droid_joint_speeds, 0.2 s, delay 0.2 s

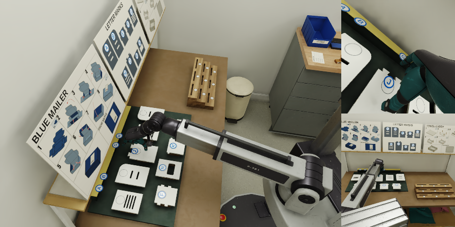R joints 34 92 152 9 -56 -15, 686 -375 72, 1 0 -100, 93 -36 1, 66, tips 15 -10 122, 16 104 118, 6 38 92, -9 31 78, -18 32 71. Torso joints 546. Base. Camera 676 371 1139, -14 -65 -75, -98 18 3

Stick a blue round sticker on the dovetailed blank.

[0.00, -0.02, 0.004, 0.00, -0.01, -0.05, 0.42, 0.001, 0.034, 0.000, -0.005, -0.032, 0.009, 0.000, 0.000, 0.000, 0.000, 0.000, 0.000, 0.000, 0.000, 0.000, 0.000, 0.000, 0.000, 0.00]
